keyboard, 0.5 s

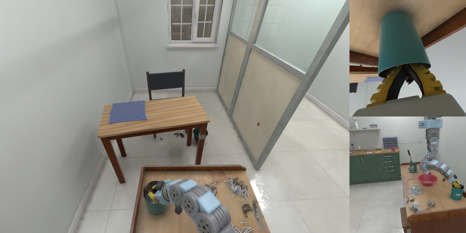R -103 717 338, -60 73 32, -48 0 -88, 3. Base. Camera 1630, 0 62 78, 100 0 0

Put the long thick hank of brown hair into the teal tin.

> d1 f4 z32
